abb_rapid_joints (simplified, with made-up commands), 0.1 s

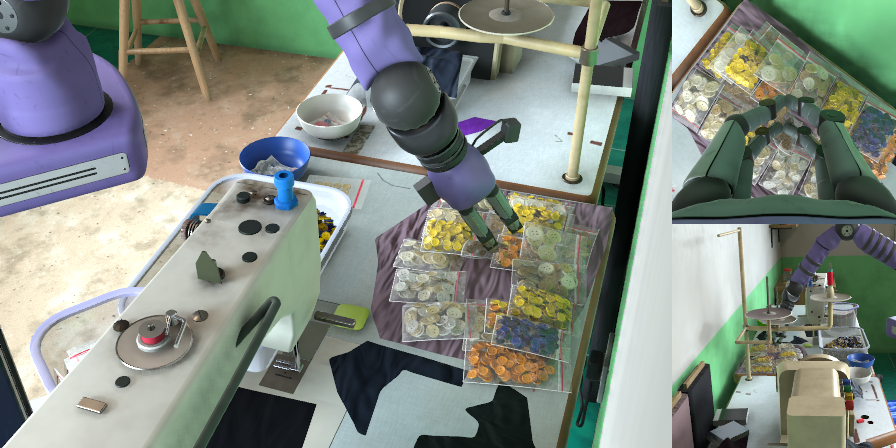R joints 39 51 -15 95 -107 -31 167, 529 -414 834, 49 -5 -87, -11 -99 0, 0, tips 18 -4 148, 18 7 149, -18 6 147, -18 -9 148. Torso joints 541. Camera 6 -1165 1532, 30 74 -60, 91 -41 -5
MoveAbsJ [39.0,50.9,-14.7,94.9,-106.8,-31.2,166.7], v10, fine, tool0;
g_MoveTo 0.0;
Set_thumb [18.4,-4.5,148.2];
Set_index [18.4,6.7,148.6];
Set_middle [-18.4,6.2,147.1];
Set_ring [-18.4,-9.4,148.4];
Set_torso [540.9];

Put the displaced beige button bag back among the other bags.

MoveAbsJ [40.6,53.9,-13.4,93.3,-104.3,-30.4,162.9], v200, fine, tool0;
Set_thumb [18.4,4.3,144.3];
Set_index [18.4,-5.7,143.1];
Set_middle [-18.4,-2.6,143.4];
Set_ring [-18.4,2.4,143.5];
